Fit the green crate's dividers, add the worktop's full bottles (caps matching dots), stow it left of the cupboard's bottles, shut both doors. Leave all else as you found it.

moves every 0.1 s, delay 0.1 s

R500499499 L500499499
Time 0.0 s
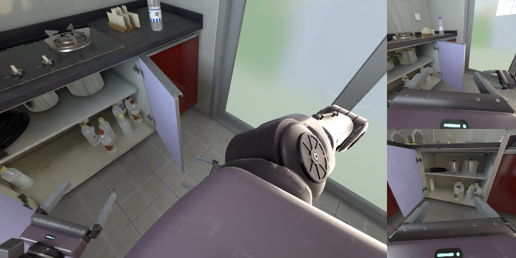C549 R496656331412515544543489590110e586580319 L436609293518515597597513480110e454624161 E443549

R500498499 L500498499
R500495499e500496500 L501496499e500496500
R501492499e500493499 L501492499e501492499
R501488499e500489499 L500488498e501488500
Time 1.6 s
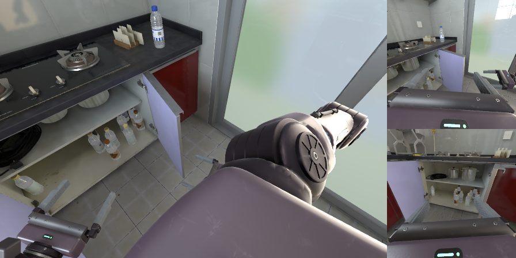C549 R497654330412515544543489590110e586579320 L436607293518515597597513480110e453624162 E443549

R500479499e500480500 L500479499e500480500
R500481499e500482499 L501481499e500480499
R500479499e500480500 L501479499e500480500
R500479499e500480500 L500479499e500480500
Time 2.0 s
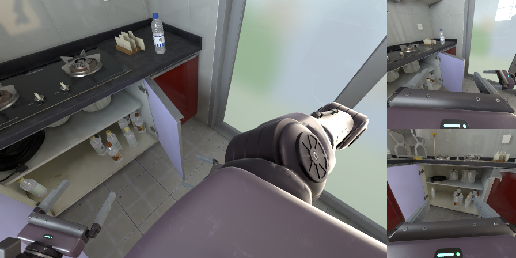C549 R497654330412515544543489590110e586579320 L437607293518515597597513480110e453624162 E443549

R500480499e500481499 L500480499e500480500
R500479499e500480500 L500479498e500480500
R500479499e500480500 L500479498e500480500
R501480499e500481500 L501481499e501480500
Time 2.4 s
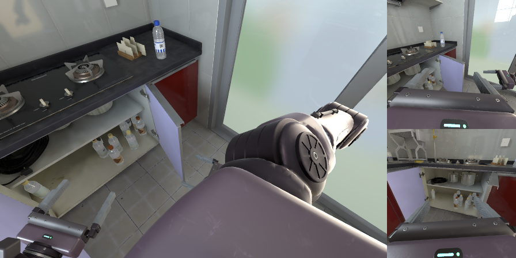C549 R496654330412515544543489590110e586579320 L436607293518515597597513480110e453624162 E443549

R501479499e500480500 L501480499e500480500
R500480499e500481500 L500479499e500480500
R500479499e500480500 L500479499e500480500
R500478499e500480500 L500479499e500480500
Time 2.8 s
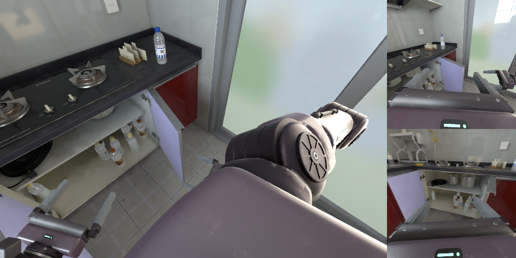C549 R497655330412515544543489590110e586579320 L437607293518515597597513480110e453624162 E443549

R500478499e500480500 L500478498e500480500
R500479499e500480500 L500479498e500480500
R500480499e500481500 L501480499e500480500
R500480499e500480500 L501480499e500480500
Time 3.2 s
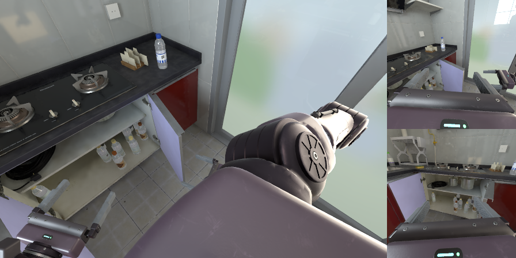C549 R496654331412515544543489590110e586579320 L437607293518515597597513480110e453624162 E443549

R501480499e500481499 L500480498e500480500
R501479499e500480500 L500480498e500480500
R500479499e500480500 L500479499e500480500
R500479498e500480500 L500479499e500480500
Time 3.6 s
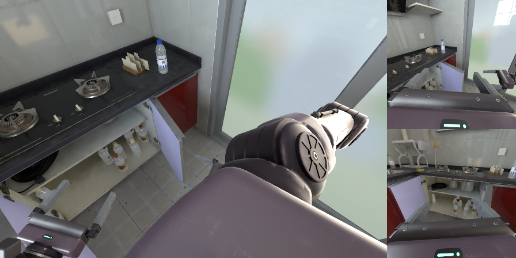C549 R497654331412515544543489590110e586579320 L436607293518515597597513480110e453624162 E443549

R500480499e500481500 L500480499e500480500
R500482499e500482499 L501482498e501480499
R500485499e500485496 L501485498e503480499
R501488498e500488497 L500488498e502484499
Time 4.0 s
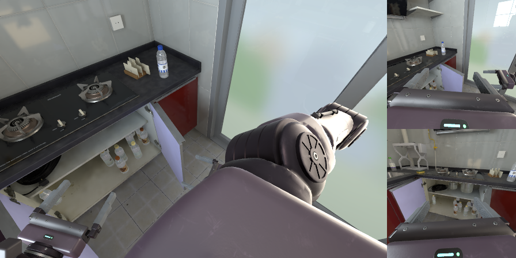C549 R496656331412515544543489590110e586580319 L437608293518515597597513480110e454624161 E443549

R501492498e500492499 L500492499e501491500
R500495499 L500496499
hold
hold
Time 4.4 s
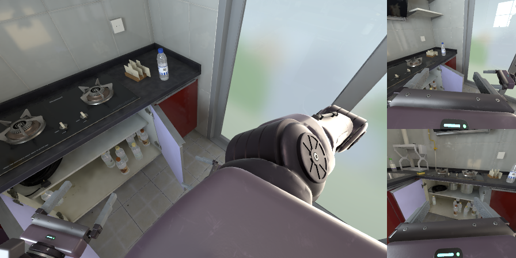C549 R496656331412515544543489590110e586580319 L436609293518515597597513480110e454624161 E443549

hold
hold
E507500
E522499
E544497
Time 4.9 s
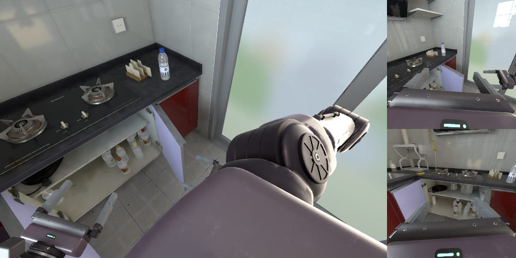C549 R498656331412515546545489589110e588580318 L437609294520515597597513479110e453624162 E444549

E569495
E593494
E615493
E635492
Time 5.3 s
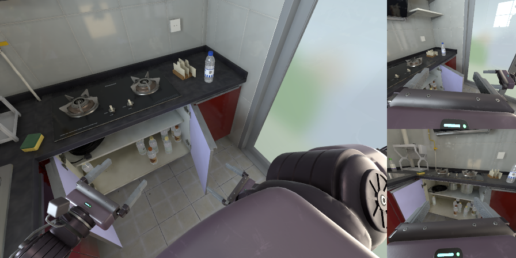C548 R536657324436515575575489566110e614581278 L466609313555515583582513444110e430624185 E466548

E651490
E663490
E671489
E675489
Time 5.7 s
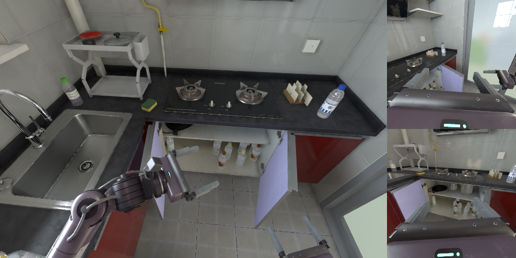C545 R588657279500515599599489502110e618582194 L527610315595515528526513404110e418625241 E507545

E674489
E668489
E659490
E645491
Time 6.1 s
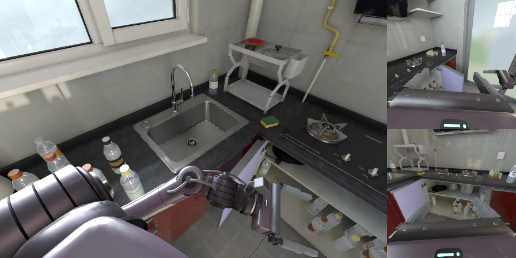C543 R598658205568515572573489433110e561583123 L579611274588515455453513413110e448626295 E550542

E628492
E607493
E583495
E558496
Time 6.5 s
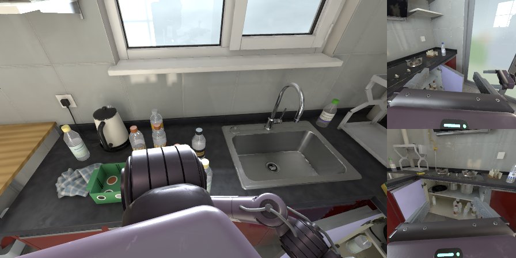C541 R573659161594515529531489406110e501583107 L590612229555515418416513447110e487627312 E579541

hold
hold
hold
hold
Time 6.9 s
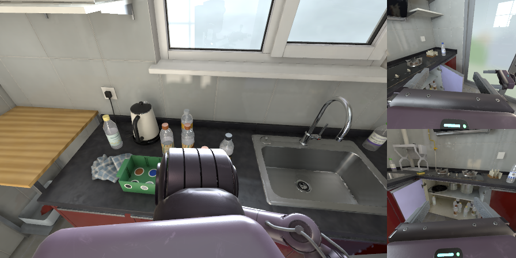C540 R565659153597515519520489403110e487584107 L590612220545515412411513456110e496627313 E586540

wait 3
E498500
E484501
E460502
E429503
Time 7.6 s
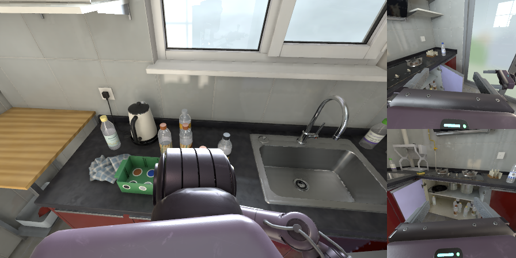C540 R570659157596515525527489404110e495583107 L590612225551515415414513451110e491627313 E582540

E399504
E374505
E356506
E346506
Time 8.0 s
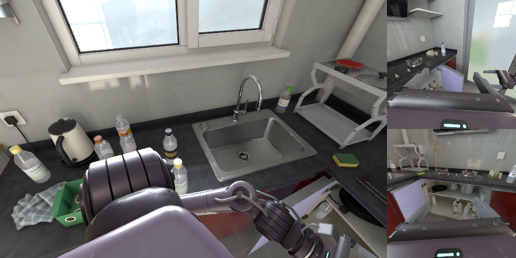C542 R596659200571515568570489429110e555583120 L581611269586515450449513415110e451626297 E553541

E345506
E353506
E370505
E395504
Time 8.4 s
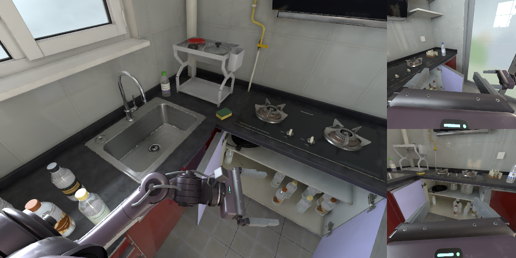C543 R594658265515515598599489487110e611582176 L540611310598515513511513401110e420626253 E515543

E425503
E457502
hold
hold
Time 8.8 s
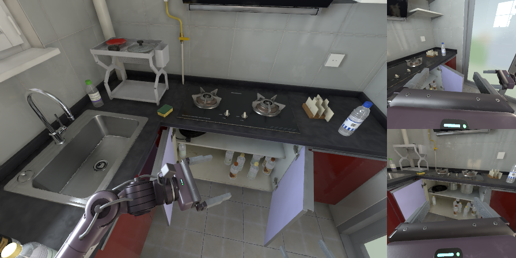C544 R582658288489515598599489513110e621582206 L518610318591515538536513408110e417626232 E500544

hold
hold
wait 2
R490500509499496504464 L490501503497496502496
R479501520498493508460 L481503507493492504490
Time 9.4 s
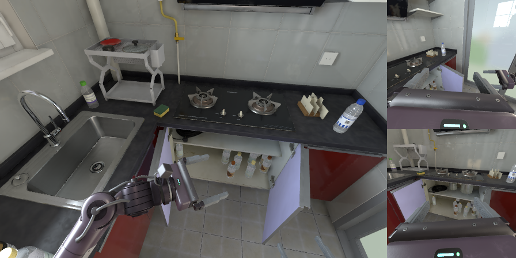C544 R580658290486515598598491516110e622582208 L515611318590517541539511409110e416625231 E500544

R472501527496491511460 L475504510491489505500
R467502529495490513460 L472505511490488506485
R464501529494490514460 L471504511490488506500
R463500528493490514460 L470504511490487506494e493497504
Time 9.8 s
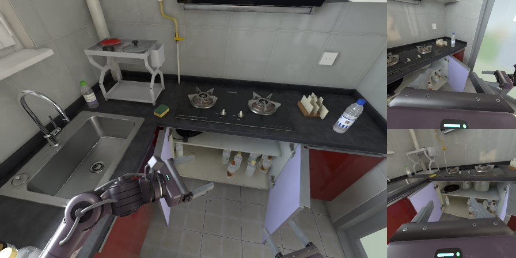C544 R566659303469517593595512529076e623585214 L504613323580531552554502416095e412623230 E500544

R462498526492490514500 L470505511489487506500e494497507
R461496524491490513500 L471505511489487506494
R461495523490489512500 L470505511489487507500
R461494521490489511500 L470505510489488507495
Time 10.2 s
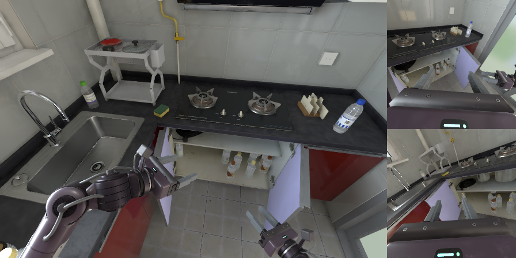C544 R549658315451521585585535540050e622589220 L491616329564548560570494429083e408621235 E500544

R460492519489489510500 L470505510489488507500
R460491517488489509500 L471505509489487506494
R461490514488488507500 L471505509489487506500e483483532
R462489511487487504500 L470505509489487507495e475472537
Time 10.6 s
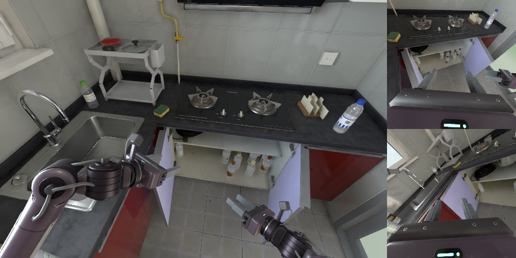C544 R532655322435527571571553546050e621594227 L478618333547563561583491445072e401616247 E500544

R465488510486487503500 L469504509489487507500e473466538
R468488508486488502500 L470505509489487506494e477464536
R475488506486490497500 L471505508489488506500e478459534
R482489505487492493500 L471504508489488506494e477448531
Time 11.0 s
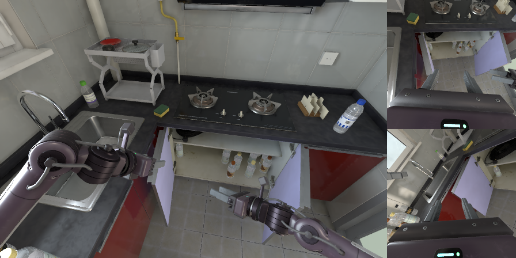C544 R518650326424539551563564545050e619597238 L465620337529577557593492464061e390599262 E500544

R489490504488493490500 L470503507489487506500e479442527
R495490502489494488500 L471503507490487506496e487445524
R502488503489495487500 L474502506491489506500e493453520
R508487504489495486500 L478501504492491505500e497461515
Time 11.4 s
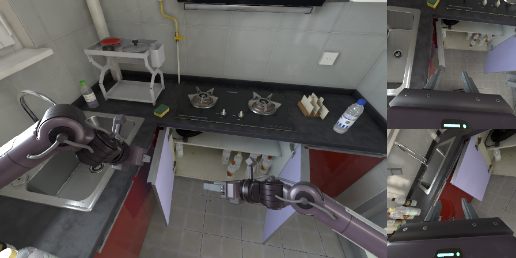C544 R515645328428560536570560540050e618597250 L452622341511587548599497483051e383575272 E500544

R515486506492499485500 L485501503494494503500e500475510
R521485508496504484500 L491500502496496502500e500484507
R527483509499507484500 L495500499
R532481510501508484500
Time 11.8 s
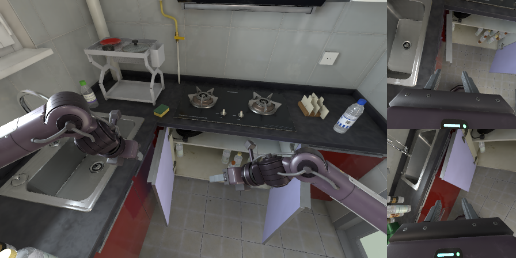C544 R525639332446577534584544532050e617593259 L447623342505591542600499490051e383567274 E500544

R534481510501508483500
R536481511500508483500e498484522
R536481512500508483500e499477524
R536481511500508484500e498473524
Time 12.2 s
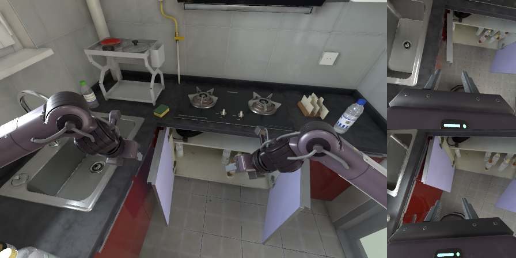C544 R540630338472587540596521521050e618584268 L447623342505591542599500490051e383567274 E500544

R532482509500508485500e500470522 L500499499
R527484507501507487500e502463518
R520488505501504491500e501466512
R513492502500503495500e500477507
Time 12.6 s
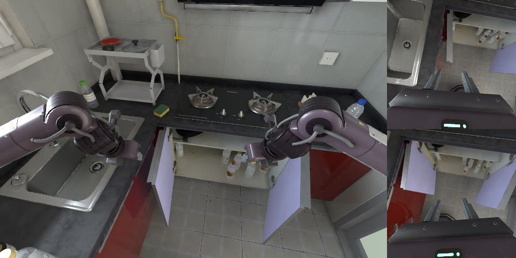C544 R553623342493590543599502512050e619569274 L447623342505590542599499490051e383567274 E500544

R506496500e499489504
R502498500500500499500
hold
R499500499
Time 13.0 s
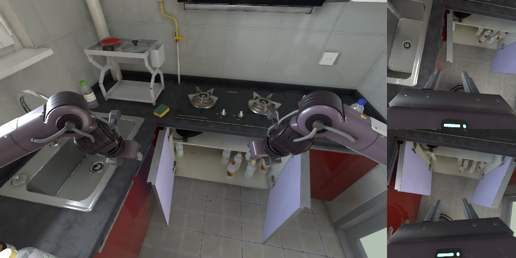C544 R554623342496590542599500510050e619566275 L447623342505590542599500490051e383567274 E500544

hold
hold
R500499498 L500499498
R500498497 L500498498
hold
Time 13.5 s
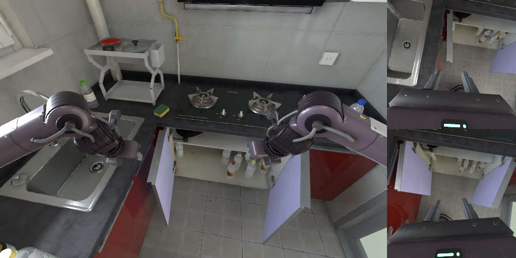C544 R554623342496590542599500510050e619567275 L447623342505590542599500490051e383567274 E500544

hold
hold
B501499498
B506497492
R500500499 B514494482
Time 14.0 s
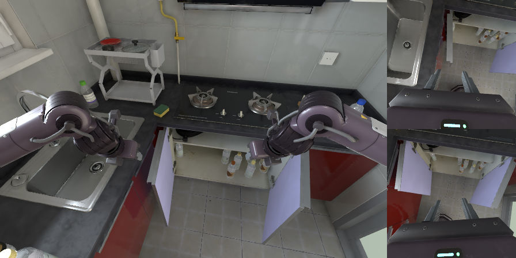C544 R554622342496590543599500510050e620567275 L447623342505590542599499490051e383567275 E500544

B521490472
L503501502 B527486463
B533482455
B538480448
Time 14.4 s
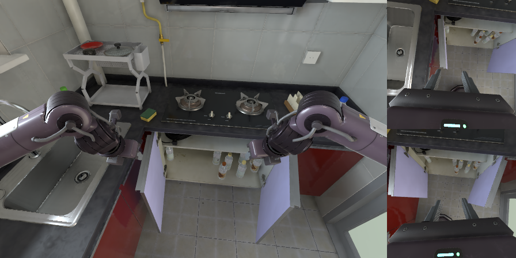C544 R554622343496590542599500510050e620567276 L448623342505590542599499490051e384567275 E500544

B541478443
B544476439
B546475437
B546475436
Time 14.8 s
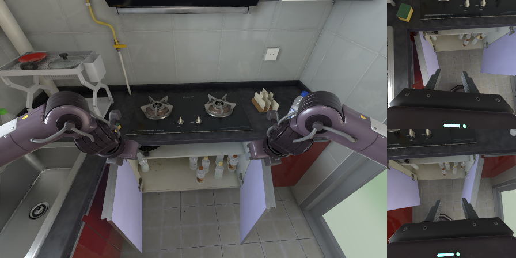C544 R554622342496590542599500510050e622567275 L447623342505590542599499490051e386567280 E500544

B546475436
B544475438
B542477442
B538480448
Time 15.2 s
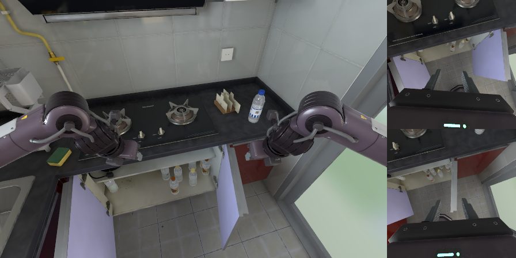C544 R554623341496591542599500510050e619566274 L447623341505591542599499490051e383567273 E500544

B533483455
B527486462
B521489471
B514493480
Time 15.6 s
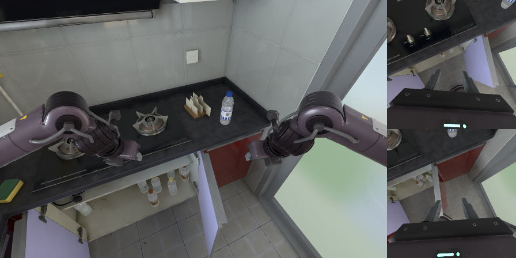C544 R554623341495591542599500510050e620566274 L447623341505591542599500490051e383567275 E500544

B507496490
B503501495
B503507491
B505513481
